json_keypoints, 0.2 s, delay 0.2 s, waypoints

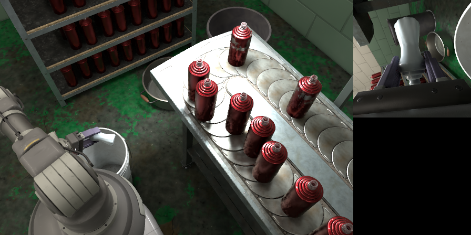R 147 384 591, 93 15 -33, -33 -2 -94, 48. Camera 119 -348 1717, 27 47 -84, 85 -52 -2
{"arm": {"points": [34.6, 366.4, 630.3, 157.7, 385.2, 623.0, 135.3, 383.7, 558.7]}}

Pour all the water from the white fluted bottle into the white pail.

{"arm": {"points": [35.9, 366.7, 587.9, 155.7, 396.1, 583.3, 145.0, 374.1, 530.6]}}
